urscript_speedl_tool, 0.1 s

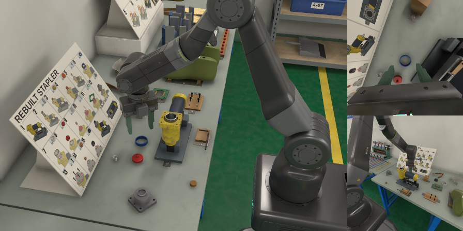R -102 806 949, 0 100 -1, 93 0 37, 60. Base. Camera 1673, 0 62 78, 100 -1 0

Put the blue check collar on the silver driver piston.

speedl(in_tool([-0.001, 0.000, 0.050, 0.02, 0.01, 0.14]), a=5)
rq_move(116)
set_base([0.000, 0.000, 0.00])
